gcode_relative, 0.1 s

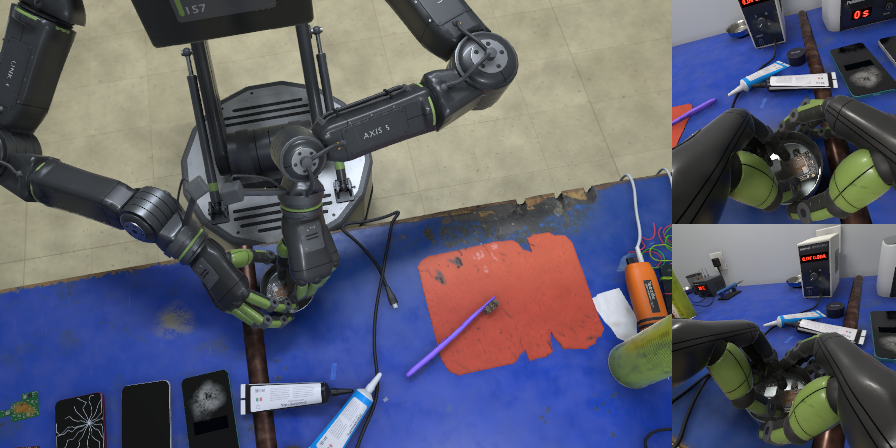R 535 17 32, 2 77 -64, 99 8 13, 72, tips 15 5 125, 21 87 126, 4 98 125, -13 90 122, -27 90 109. L 536 25 25, 9 -36 -93, -96 -29 1, 10, tips 15 -28 124, 15 -64 125, 7 -43 74, -10 -41 66, -22 -39 60. Camera 845 92 938, -40 2 -92, 17 98 -5

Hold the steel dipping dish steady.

T1 G91 G1 X0.0 Y0.0 Z0.0 A0.0 B0.0 C0.0 S56.4
T1 M100 (index) -0.5 -1.2 -0.2
T2 G91 G1 X0.0 Y0.0 Z0.0 A0.0 B0.0 C0.0 S11.1
